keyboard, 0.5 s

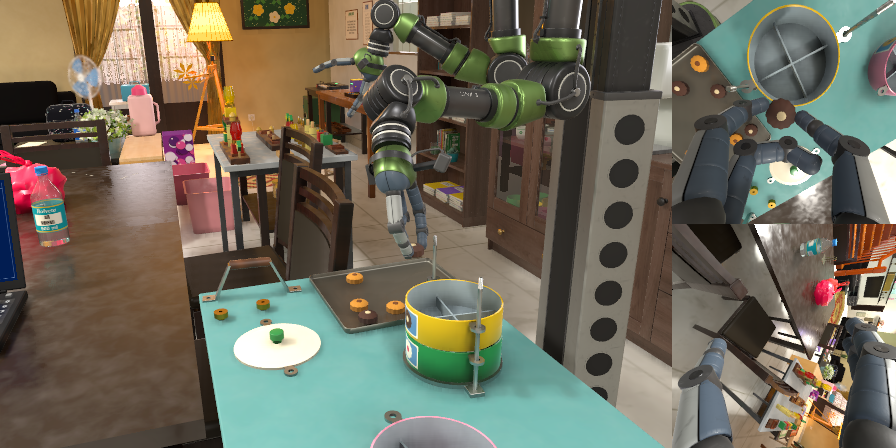R -6 142 1594, -79 59 15, -58 -80 11, 126, tips 0 -75 146, 12 74 147, -12 74 147. L 105 306 823, 20 97 -13, -36 -6 -93, 5, tips 0 20 145, 12 -24 148, -12 22 97. Base. Camera 1288, -1 31 95, 100 3 0

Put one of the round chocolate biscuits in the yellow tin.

L> d69 f42 s43 e3 x5
